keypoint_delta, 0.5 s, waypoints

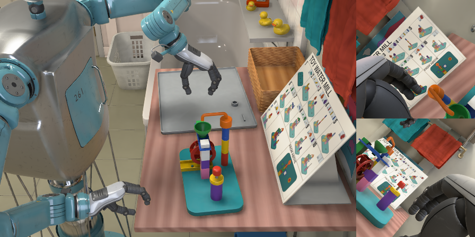R -138 831 756, 64 74 19, 71 -67 21, 36, tips 15 21 125, 21 72 125, 5 73 126. L 37 632 1000, 1 100 0, -100 1 3, 46, tips 15 -16 124, 21 -78 126, 4 -78 125. Base. Camera 930, -2 59 81, 100 4 0

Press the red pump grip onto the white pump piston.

R500500500504497501497503499t500500500i500501500m500500500 L499498502494500502503500501t500501500i500500500m500500500 B500500500
